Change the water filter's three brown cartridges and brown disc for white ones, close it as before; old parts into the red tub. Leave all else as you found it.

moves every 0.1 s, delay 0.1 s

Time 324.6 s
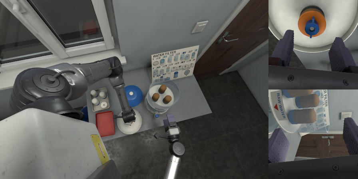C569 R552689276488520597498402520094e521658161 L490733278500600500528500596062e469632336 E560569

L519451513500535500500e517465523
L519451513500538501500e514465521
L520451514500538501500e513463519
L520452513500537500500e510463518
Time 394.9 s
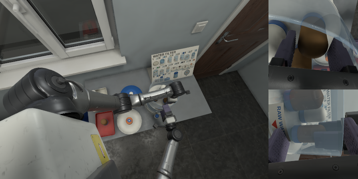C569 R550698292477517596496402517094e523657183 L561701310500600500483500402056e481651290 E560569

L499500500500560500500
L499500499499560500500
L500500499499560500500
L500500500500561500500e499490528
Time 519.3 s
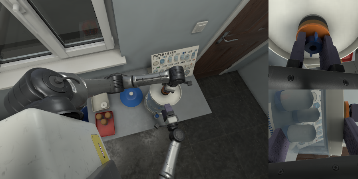C569 R551692292477517596496402517094e524657180 L552674318500600500481500402027e473647314 E560569

hold
L500497499
L500495499
hold
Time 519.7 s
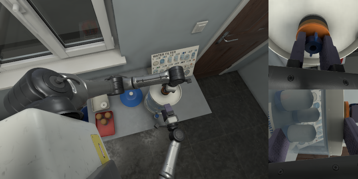C569 R551692292477517596496402517094e524657180 L552674318500600501489500401027e473647312 E560569

hold
L500499500
hold
hold
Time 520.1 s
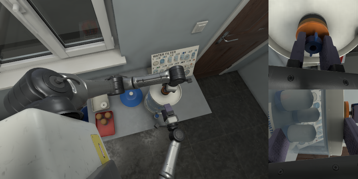C569 R551692292477517596496402517094e524657180 L552673318500600500488500401027e473647313 E560569

hold
L499501501
hold
hold
hold
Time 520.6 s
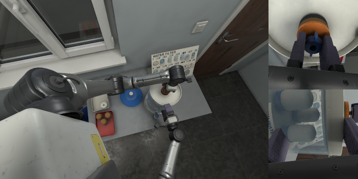C569 R551692292477517596496402517094e524657180 L552673318500600500489500401027e473647313 E560569

L499493500500504500500
L498487500500511500500
L495490500500527500500
L491497499500541501500e490490525
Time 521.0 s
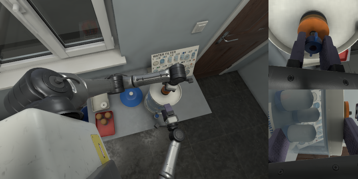C569 R551692292477517596496402517094e524657180 L552669318500600500476501403027e473646314 E560569

L490500499500549501500e488487528
L490500500499551500500e488486527
L490500500499551500500e488486525
L490501500500551500500e489485524
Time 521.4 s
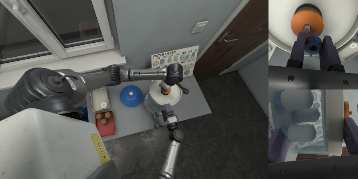C569 R551692292477517596496402517094e524657180 L548669318500600501418500443027e469641325 E560569

L490500499500552500500
L490500499499551501500
L490500499499551501500
L490500500500551500500
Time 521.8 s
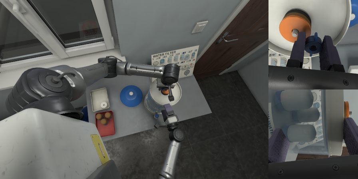C569 R551692292477517596496402517094e524657180 L544669318500600500401500516027e465635335 E560569

L490500500500551500500
L490500499500551500500
L490500499500551500500
L490502499500551500500
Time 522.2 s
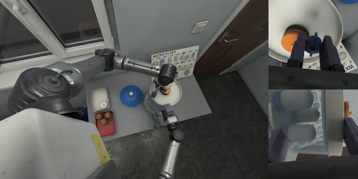C569 R551692292477517596496402517094e524657180 L539669318501600501440500580027e462628342 E560569

L492507500500544500500
L493515500499535501500
L496526500500520501500
L499533500
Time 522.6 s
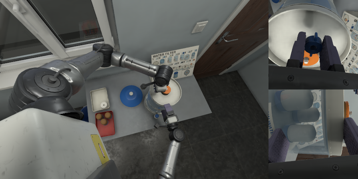C569 R551692292477517596496402517094e524657180 L536673318500600500495500600027e459624346 E560569

L500531499
L499522499500500499523e500504497
L499511499e500501500
hold
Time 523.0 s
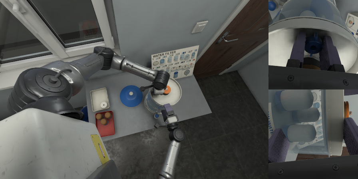C569 R551692292477517596496402517094e524657180 L536685317501600500497500600027e459627344 E560569

hold
hold
hold
L500500500
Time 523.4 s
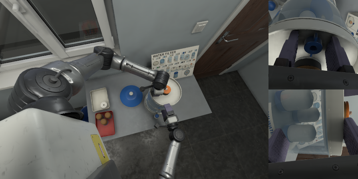C569 R551692292477517596496402517094e524657180 L536685318501600500497500600050e459627344 E560569

hold
L500499500500500500522
L500491500
L500480500
L502468500
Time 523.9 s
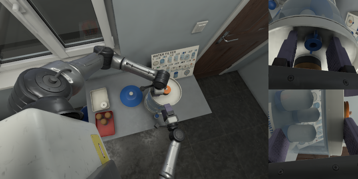C569 R551692292477517596496402517094e524657180 L536682318501600500497500600056e459626344 E560569

L507461500
L523470501
L537484501
L536494501
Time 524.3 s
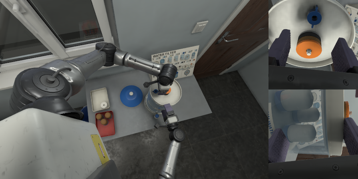C569 R551692292477517596496402517094e524657180 L543669318501600500497500600072e464622346 E560569

L525498501
L512501500
L504501500500500500500
hold
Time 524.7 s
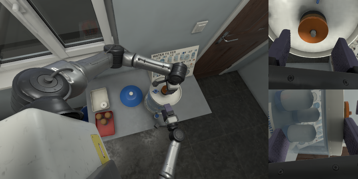C569 R551692292477517596496402517094e524657180 L552668318500600500497500600072e474622343 E560569

hold
L500508499
L500517499
L499521499
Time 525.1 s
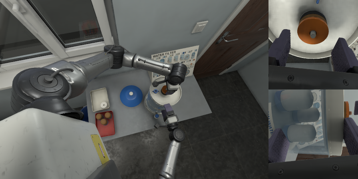C569 R551692292477517596496402517094e524657180 L552670318501600500497500600072e474623343 E560569

L499519500
L499512500
hold
hold
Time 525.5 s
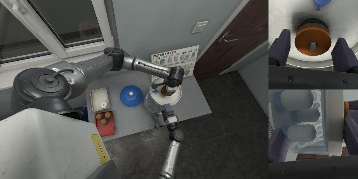C569 R551692292477517596496402517094e524657180 L552677318500600500497500600072e474625341 E560569

L500500499500500500482
hold
hold
hold
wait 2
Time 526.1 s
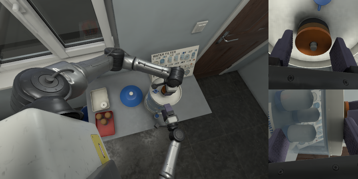C569 R551692292477517596496402517094e524657180 L552677318501600500497500600060e474625341 E560569

hold
L499500500500500500496
L499499500500500500496
L500496500
L500492500
L500487500
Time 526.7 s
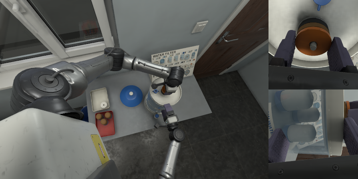C569 R551692292477517596496402517094e524657180 L552676318501600500497500600056e474625341 E560569

L502484500
L514485500
L527490500
L537501501
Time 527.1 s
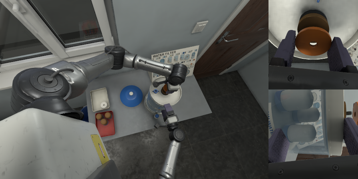C569 R551692292477517596496402517094e524657180 L555670318501600500497500600056e476623341 E560569

L537514502
L524528501
L508536500
L499533500
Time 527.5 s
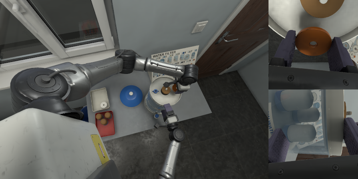C569 R551692292477517596496402517094e524657180 L569674319500600500497500600056e489623334 E560569

L499523499500500500512
L499512500
hold
hold
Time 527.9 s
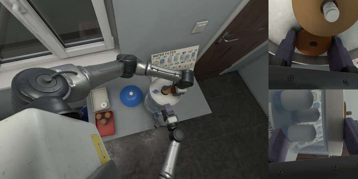C569 R551692292477517596496402517094e524657180 L569685319500600500497500600056e489626331 E560569

hold
hold
L500499499
L500491499e500494505
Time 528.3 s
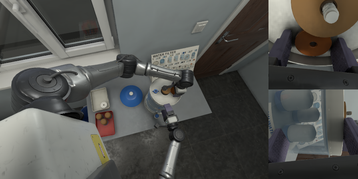C569 R551692292477517596496402517094e524657180 L569685319500600500497500600068e489626331 E560569

L499481500
L496470501
L489465499
L475474498
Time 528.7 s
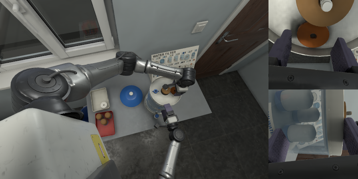C569 R551692292477517596496402517094e524657180 L568678319500600500497500600068e488623334 E560569

L462490498
L463500498
L475502499
L487501499
